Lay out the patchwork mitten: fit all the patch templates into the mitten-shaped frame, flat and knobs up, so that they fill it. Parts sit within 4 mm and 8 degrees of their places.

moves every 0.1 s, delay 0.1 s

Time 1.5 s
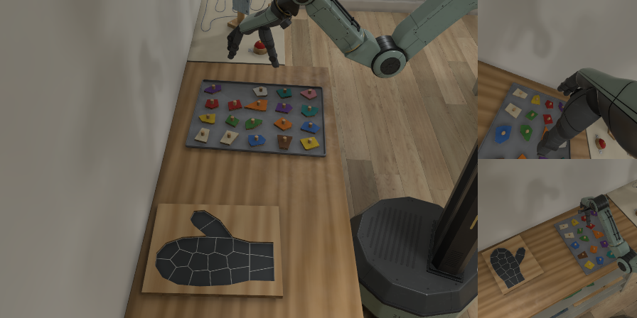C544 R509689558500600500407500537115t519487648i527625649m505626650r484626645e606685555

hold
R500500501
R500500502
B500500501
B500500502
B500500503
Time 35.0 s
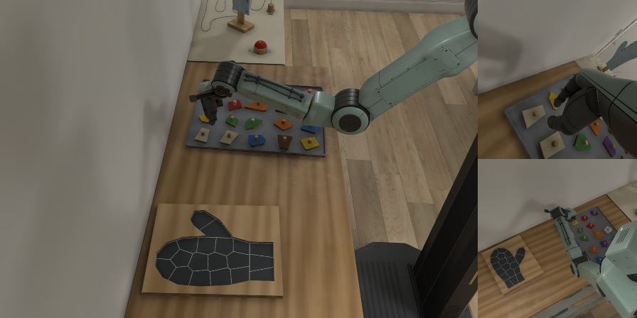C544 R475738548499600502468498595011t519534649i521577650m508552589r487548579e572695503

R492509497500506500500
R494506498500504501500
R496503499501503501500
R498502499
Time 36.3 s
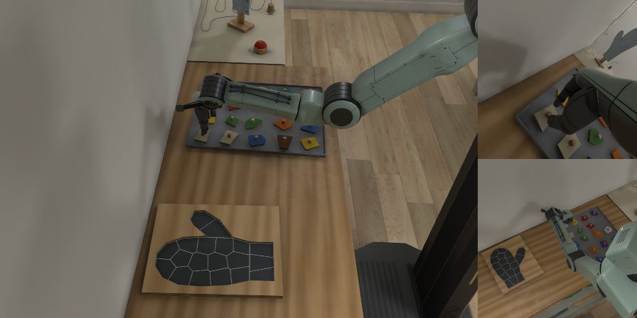C544 R470745547500600503479497598010t520536649i521577650m508552590r487548580e566689502

R500510499t499504500i500495500
R500506500t500504500
Rt500501500i500499500
R500502500t500501499i500498499m500500498r500500498
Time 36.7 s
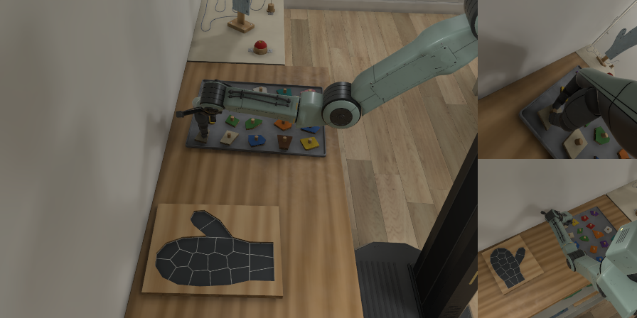C544 R470750546499600503479497598001t519541649i521570650m507552590r487548580e566689501

R500502500t501503499i501497499m500500497r500500497
Rm500500497
Rm500500497r500500498
hold
R500501500
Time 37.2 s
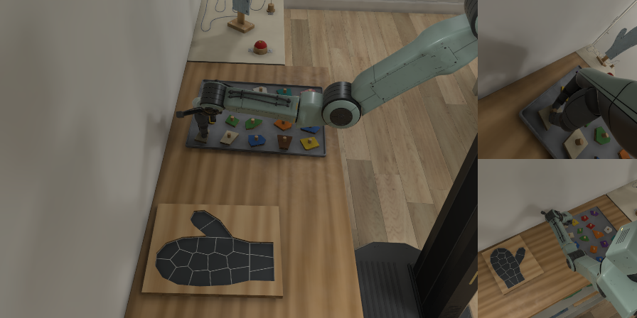C544 R470750546499600503479497598000t519542648i522569650m508553587r487549577e566689502

R500497500
R500491500
R501485497500499500500
R503482491500497500500
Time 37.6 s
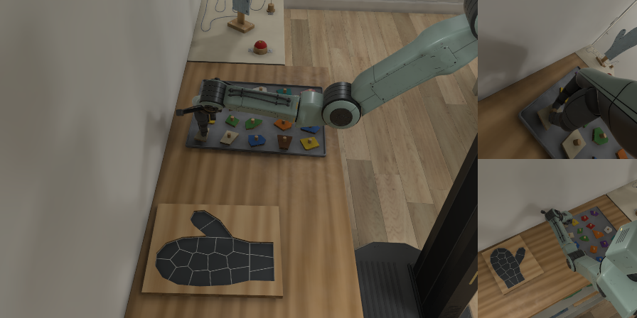C544 R470747546499600503479497598000t520542648i522569650m508553586r487549576e566689501

R507483480500491500500
R512487467500486500500
R516494455500481499500
R519498447500478499500
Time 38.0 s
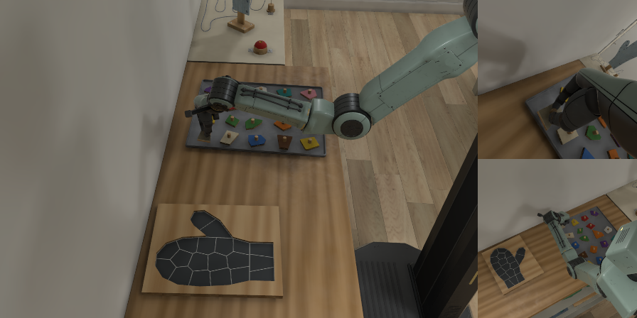C544 R474741535499600503463497593000t520542648i522569650m508553586r487549576e573695498

R520500443499476500500
R520500443499476500500
R520500443499476500500
R520501442499476499500
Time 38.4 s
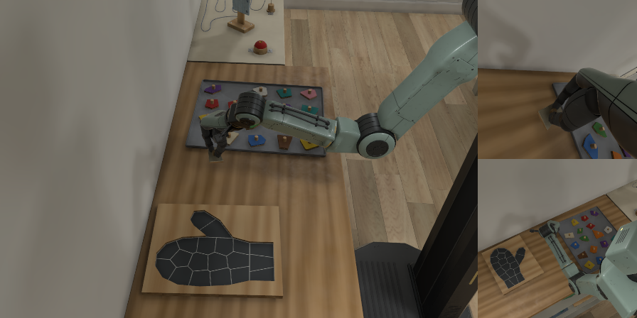C544 R482740510498600502433497574000t520542648i522569650m508553586r487549576e588706490

R520501442499475499500
R520500442499475500500
R520500442499476500500
R520500443499476499500
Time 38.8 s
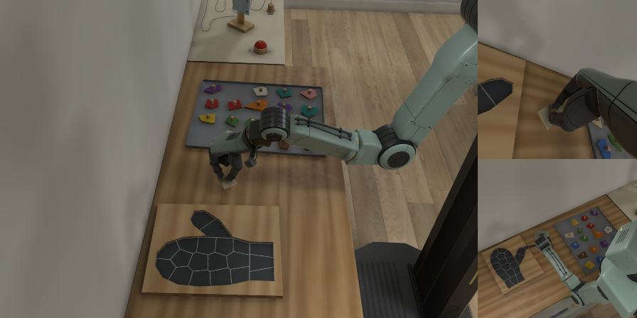C544 R490740485497600502410497544000t520542648i522569650m508553586r487549576e601711486

R520501443499475499500
R520501442499475500500
R519500442499476500500
R520500442499476499500
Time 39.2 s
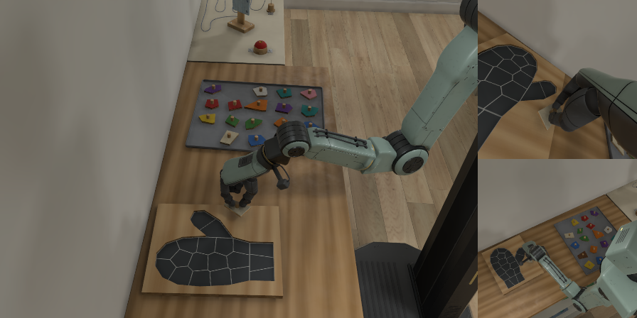C544 R499740459497600501400497509000t520542648i522569650m508553586r487549576e608713483

R520500442498475499500
R520500443498475500500
R519501446499477500500
R517502450499479499500
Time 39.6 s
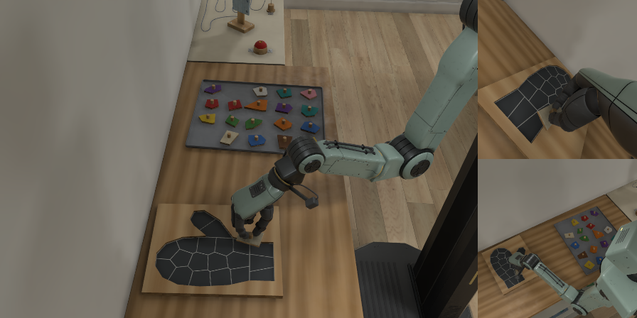C544 R507740434497600500404497472000t520542648i522569650m508553586r487549576e611714479

R513504459499482499500
R510507469499487500500
R507509480499492500500
R504508489499495500500
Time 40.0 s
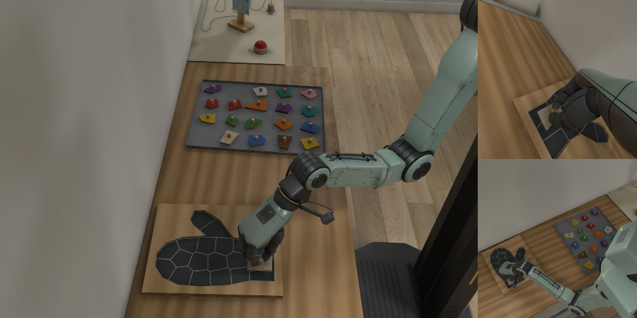C544 R513743418498600499413498450000t520542648i522569650m508553586r487549576e610713476

R501506496
R500504499
R500503500
R500501500499500500500
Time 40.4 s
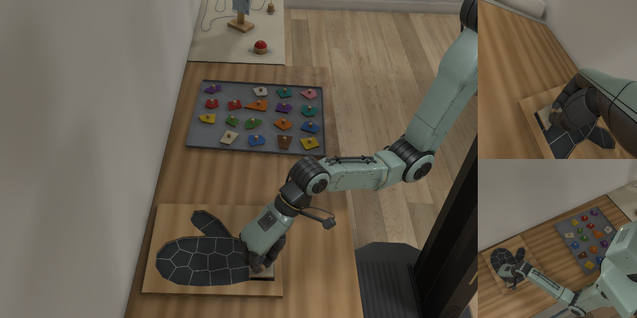C544 R513745416498600499415498448000t520542648i522569650m508553586r487549576e610713476

R500500500
hold
hold
R500502500500499499500
R500505500501498498500
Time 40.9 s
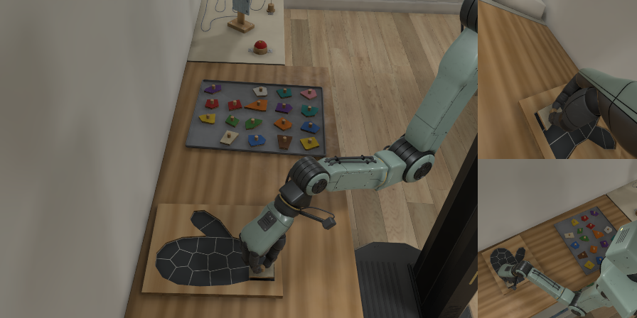C544 R513745416498600498415497448000t520542648i522569650m508553586r487549576e610713476

R499506500
R500505500
R500504500
R501503500
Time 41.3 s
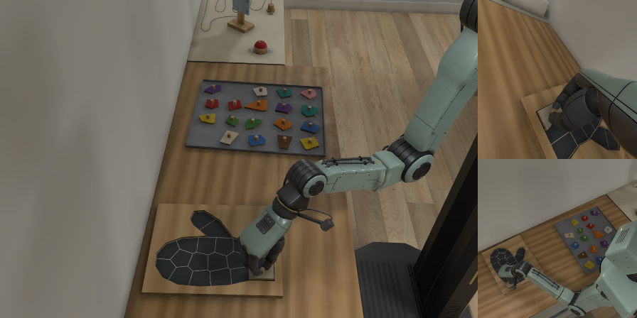C544 R513748416500600499416499446000t520542648i522569650m508553586r487549576e609713476

R501502499
R501501499t501502500
R501501499t500501500i500499500
Rt500499500i500501500
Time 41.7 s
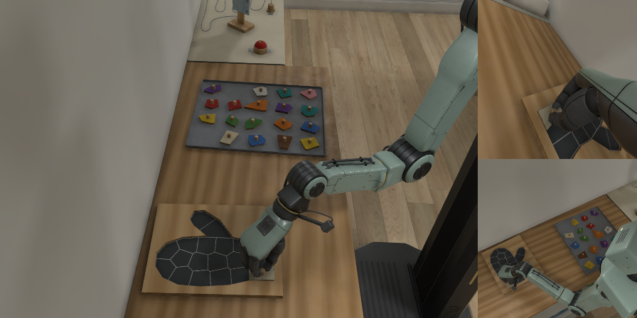C544 R513749415499600499416499446000t520541649i522569650m508553586r487549576e610713476

R500501500
Rt500499500i500501500
Rt500499500i500502500
Rt500497500i500503500
hold
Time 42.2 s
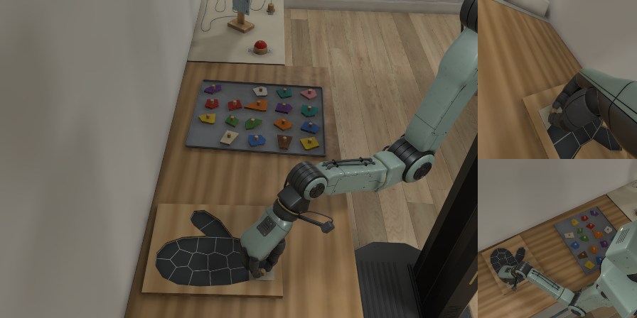C544 R513749415500600499416499446003t520540649i522571650m508553586r487549576e610713476

hold
R500496500
R500491501t500496500i499504500m500500501r500500501
R499487504t500497500m500500502r500500502
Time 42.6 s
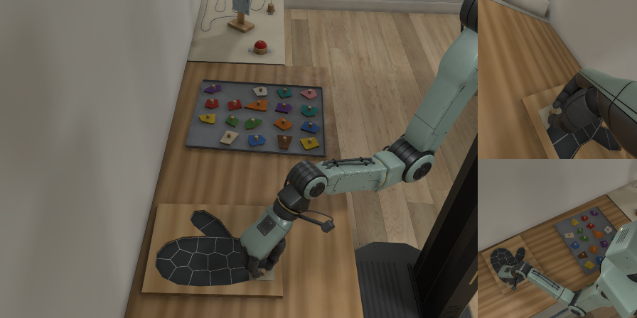C544 R513748415500600499416499446006t519538649i522573650m508553586r487549576e610713476

R498485509i499504500m500500503r500500503
R496485522i499502500
R493489536m500500502
R490494549500501500500
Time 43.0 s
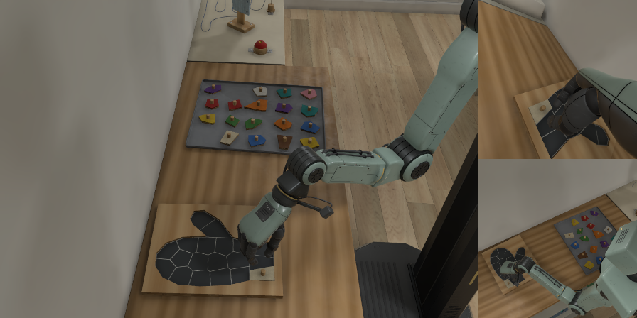C544 R513742420499600499416499446011t519535649i521577650m508553588r487548579e609713477

R489498558500502500500
R488500561500502500500
R488501562
R488501562501502500500
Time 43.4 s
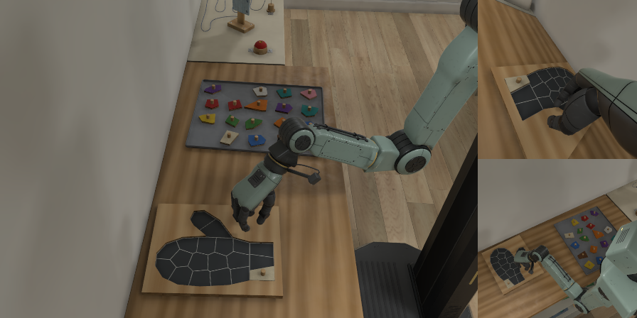C544 R508741445499600498415498448011t519535649i521578650m508553589r487549579e611714484

R487500562
R487500562501502500500
R487500562
R487500562501502500500
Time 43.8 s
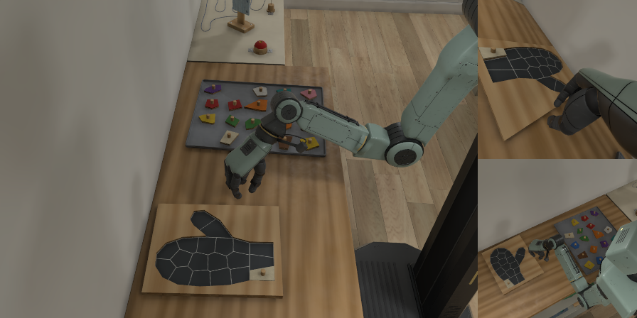C544 R503741476499600498413498450011t519535649i521578650m508553589r487549579e609714490

R488500563501502500500
R488500563501502500500
R488500562
R487500562501502500500
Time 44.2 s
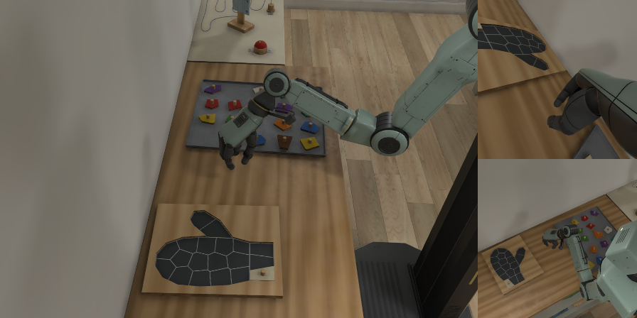C544 R498741500498600498412498452011t519535649i521578650m508553589r487549579e602711499

R487500561
R488500558500502500500
R490500553
R492501544501501501500
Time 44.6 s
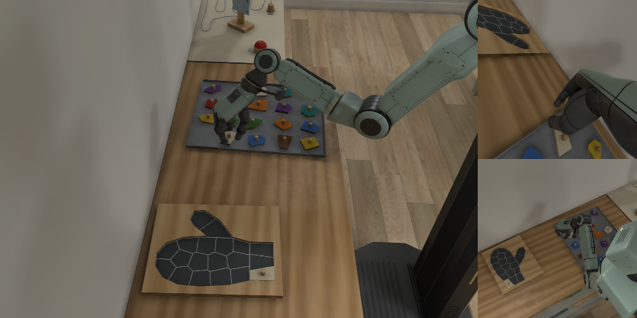C544 R493741528499600498411498454011t519535649i521578650m508553589r487549579e593706510

R494503533
R496504520501501500500
R498503510501501500500
R499503504
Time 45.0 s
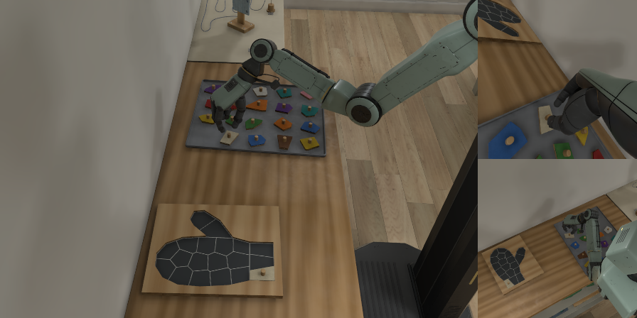C544 R491743544498600498411498455011t519535649i521578650m508553589r487549579e589701518

hold
hold
hold
hold
R501506499t500504500i500496500
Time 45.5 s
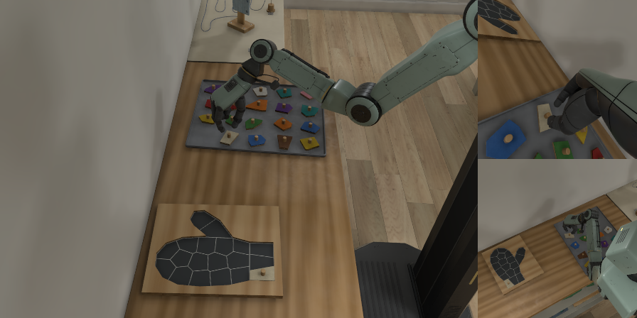C544 R491743544498600499410498456011t519535649i521578650m508553589r487549579e589701519

R501511499t500505500i500495500
R501514500t500505500i500495500
R501513500t500505500i501495500
R500509500t500504500i501495500
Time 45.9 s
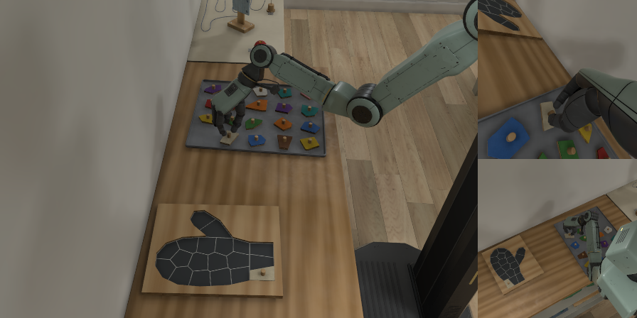C544 R491748544498600499410498455004t520540649i521573650m508553589r487549579e589702518

R500506500t500500499i500499500
Rt500502499i500498499m500500499r500500499
Ri500497499m500500497r500500498
Rt500503500r500500497
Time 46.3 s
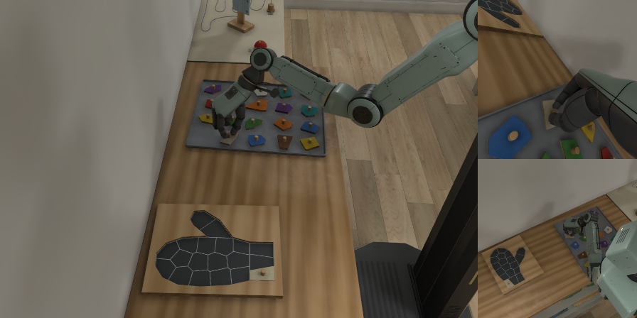C544 R491750544498600499410498456001t520541648i521570650m508553589r487549579e590702518

Rm500500497
hold
hold
R500496500
R500491499
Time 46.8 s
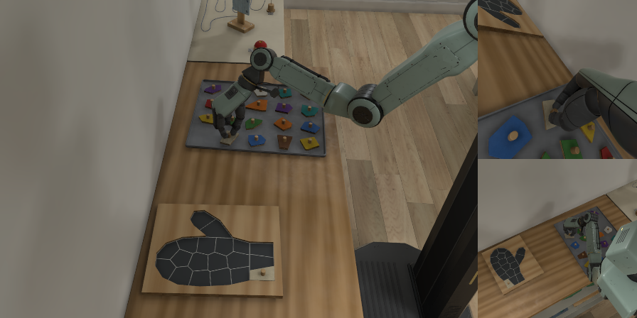C544 R491750544498600499410498456000t520542649i521570650m508553586r487549576e590702518

R501486496500501501500
R502483491500503500500
R505484479500507500500
R508488466500511500500
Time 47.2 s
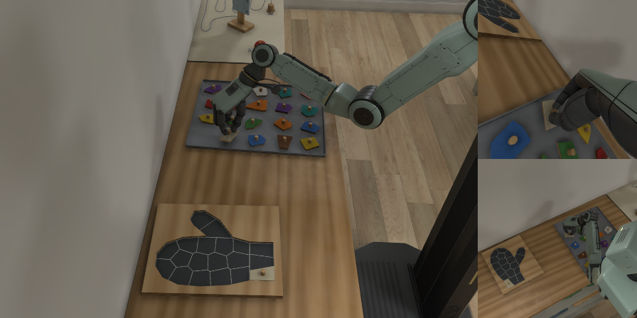C544 R491744542497600499410497457000t519542649i521570650m508553586r487549576e591703517

R511494452500515500500
R513498444500518500500
R514501440500519500500
R513501441500518500500
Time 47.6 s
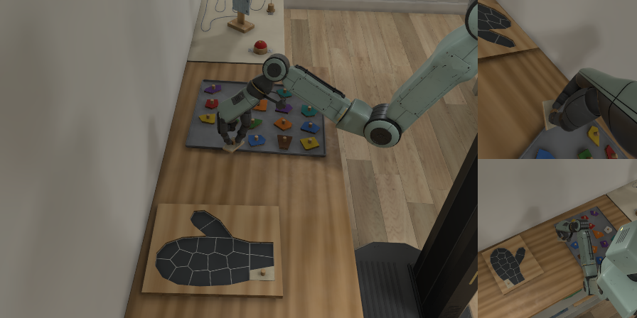C544 R495741523497600500402497479000t519542649i521570650m508553586r487549576e602710503

R513501443500518500500
R512500445499517500500
R512500446499517500500
R512501448499517500500
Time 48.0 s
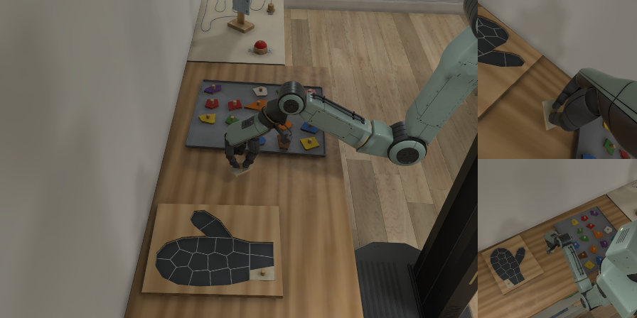C544 R501741497497600501400497506000t519542649i521570650m508553586r487549576e613715492

R512501448500516500500
R511500448500516500500
R511500448499517500500
R512501446499517499500
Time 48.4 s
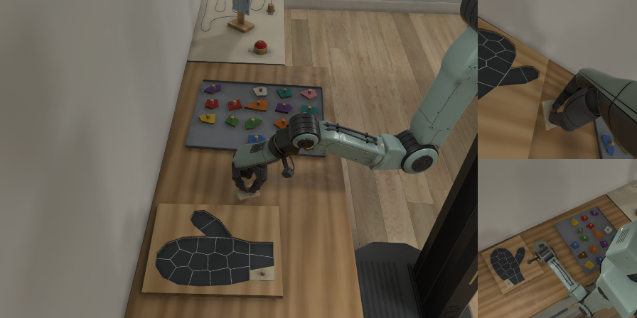C544 R505741477497600502404496529000t519542649i521570650m508553586r487549576e616715485

R512501444499517499500
R512501446500517499500
R511502450500516499500
R508505459499513500500
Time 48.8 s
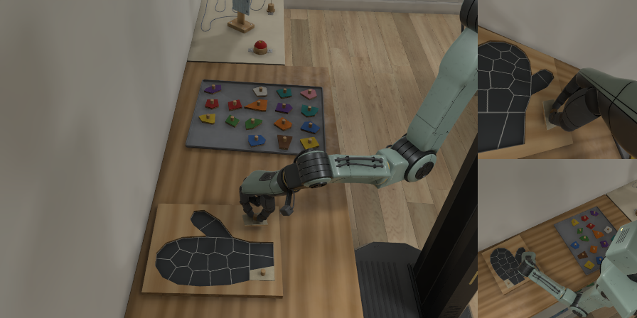C544 R511742450497600502417496556000t519542649i521570650m508553586r487549576e611713475

R506507470499510500500
R504508481499506499500
R502508490
R501506496499501499500
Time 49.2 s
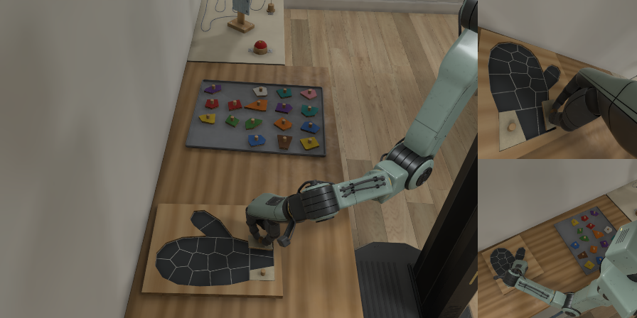C544 R513744435497600503427496569000t519542649i521570650m508553586r487549576e606710467

R500504499
R500502500
hold
hold
